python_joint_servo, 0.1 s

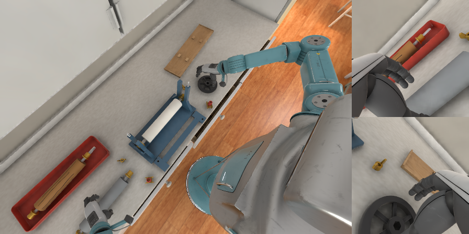R joints 63 74 -76 120 41 -56 60, 466 -328 40, 0 0 -100, 100 -1 0, 88, tips 15 -5 124, 21 98 126, 4 98 126. L joints 39 90 -56 116 42 -33 52, 456 428 59, 14 -1 -99, -99 1 -14, 63, tips 15 -8 124, 21 -85 125, 4 -85 125. Torso joints 338. Base. Camera 289 176 801, 21 -29 -93, -79 -61 1
right.servo_j([1.098, 1.283, -1.332, 2.090, 0.713, -0.983, 1.047])
right.gripper.move(0.088)
right.move_thumb(0.015, -0.005, 0.124)
right.move_index(0.021, 0.098, 0.126)
right.move_middle(0.004, 0.098, 0.126)
left.servo_j([0.677, 1.571, -0.979, 2.027, 0.740, -0.575, 0.916])
left.gripper.move(0.063)
left.move_thumb(0.015, -0.008, 0.124)
left.move_index(0.021, -0.085, 0.125)
left.move_middle(0.004, -0.085, 0.125)
torso.move(0.338)
base.move(0.000, 0.000, 0.000)

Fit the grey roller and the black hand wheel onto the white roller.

right.servo_j([1.088, 1.277, -1.335, 2.082, 0.700, -0.974, 1.052])
right.move_middle(0.004, 0.098, 0.125)
left.servo_j([0.667, 1.551, -0.987, 2.008, 0.712, -0.566, 0.929])
left.move_thumb(0.015, -0.007, 0.124)
left.move_middle(0.004, -0.085, 0.126)
